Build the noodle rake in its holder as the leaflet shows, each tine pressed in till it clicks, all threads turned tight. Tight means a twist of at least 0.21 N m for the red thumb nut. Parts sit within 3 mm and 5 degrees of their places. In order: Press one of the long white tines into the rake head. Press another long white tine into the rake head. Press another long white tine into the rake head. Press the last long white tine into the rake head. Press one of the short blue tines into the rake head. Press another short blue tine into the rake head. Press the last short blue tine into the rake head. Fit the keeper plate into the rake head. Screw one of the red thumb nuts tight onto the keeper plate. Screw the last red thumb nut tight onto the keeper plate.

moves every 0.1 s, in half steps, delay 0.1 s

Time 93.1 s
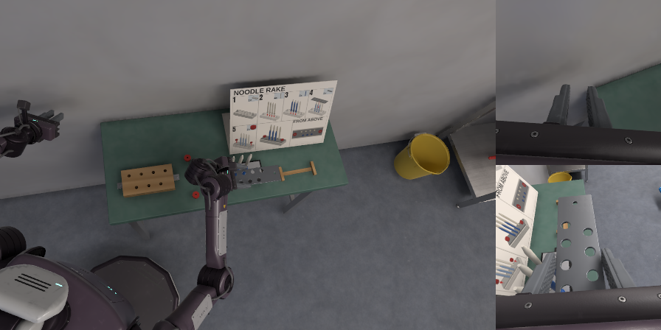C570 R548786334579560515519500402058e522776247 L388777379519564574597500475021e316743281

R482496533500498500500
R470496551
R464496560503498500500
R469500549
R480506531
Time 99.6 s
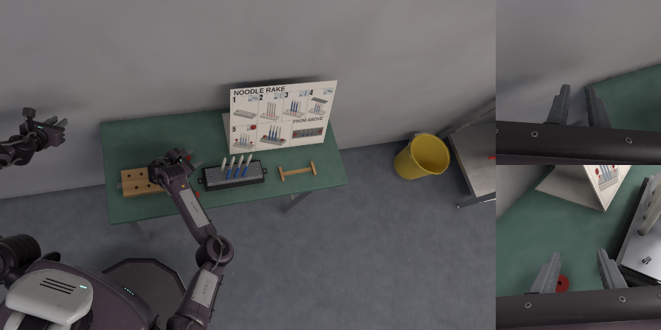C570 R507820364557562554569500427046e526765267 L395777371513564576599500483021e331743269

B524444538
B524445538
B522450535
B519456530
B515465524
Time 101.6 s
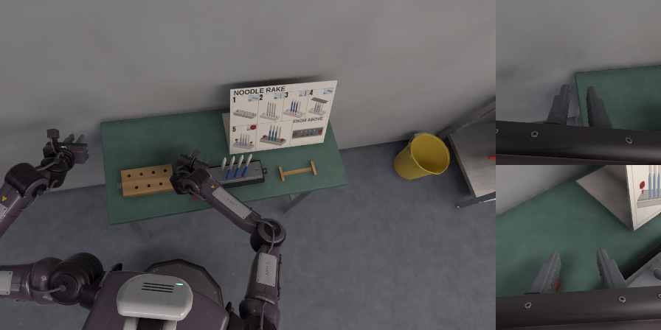C570 R506822367525563573595500468046e560762278 L407777359500564577600500500021e362743247

R456502480498470501500
R460504479500472503500
R471502484500478503500
R482500488500486500500
R491500494500492500500
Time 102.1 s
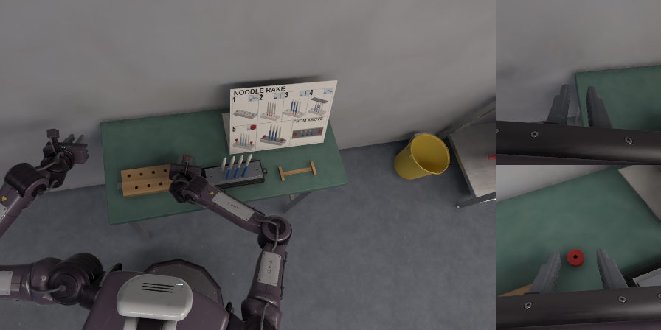C570 R496823362506564577600500492046e564757279 L407777359500564577600500500021e362743247

R498498497
hold
hold
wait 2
R499498498
hold
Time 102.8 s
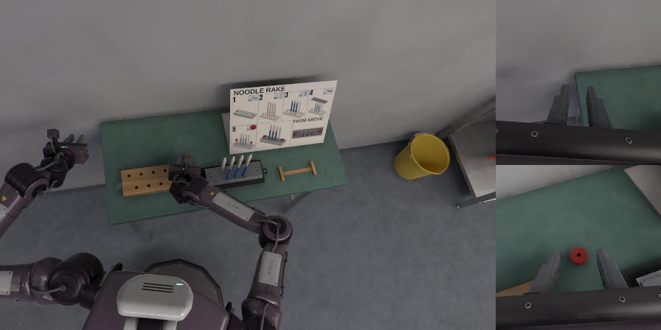C570 R495823362504564577600500494046e565756280 L407777359500564577600500500021e362743247

hold
R502498499
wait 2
R503506508500500500496
R503516518
R503528522
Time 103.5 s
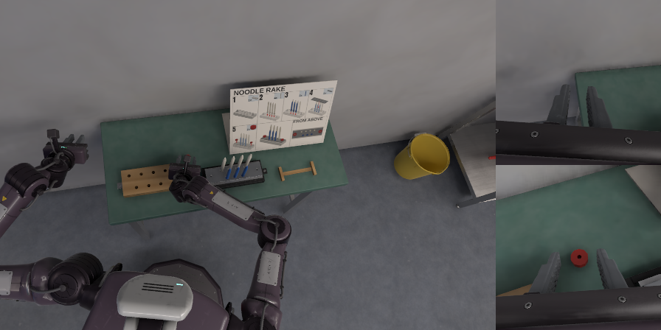C570 R495824364504564577600500494046e564756280 L407777359500564577600500500021e362743247

R503536522
R504532512
R501524502
R500512497
hold
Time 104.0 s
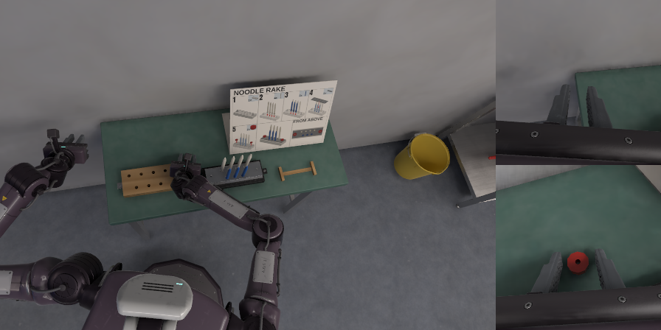C570 R495832368504564577600500494042e559757281 L407778360500564577600500500021e362743247

hold
R503498498500500500460
R503498498500500500460
R500498497500500500460
R500498497
R500498497500502500469
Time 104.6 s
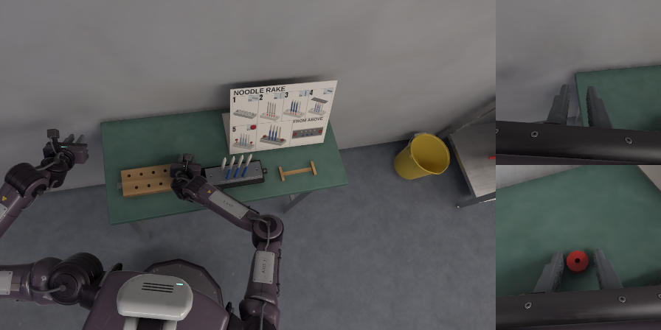C570 R495832368504564577600500495027e559758281 L407777359500564577600500500021e362743247

hold
R500494497
R500480497
R504462495
R511458477500496500500
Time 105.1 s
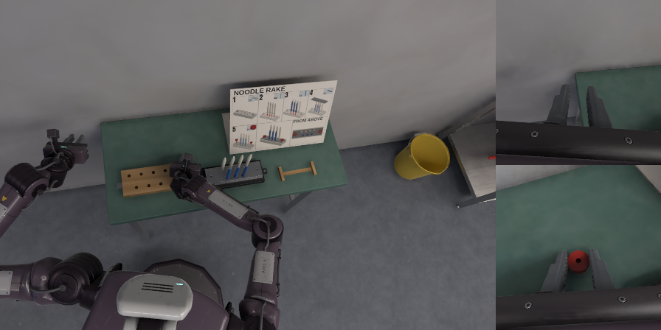C570 R495831368505564577600500494027e559757281 L407778360500564577600500500021e362743247

R521460458500494500500
R534466437500492500500
R542472421500490500500
R548474412500490500500
R552474414500490500500
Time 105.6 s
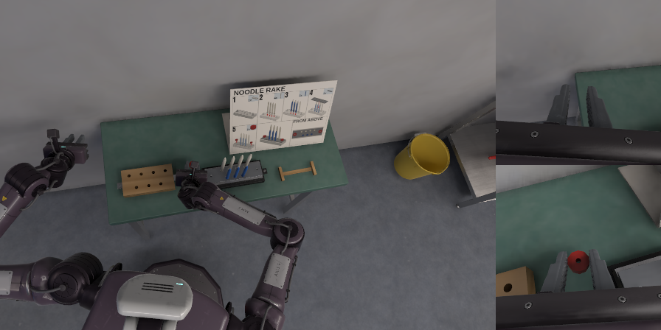C570 R502821355500564577600500500027e575753276 L407777359500564577600500500021e362743247

R557482425500488500500
R561488441500488500500
R554496466500492500500
R540502491500494500500
R522504499
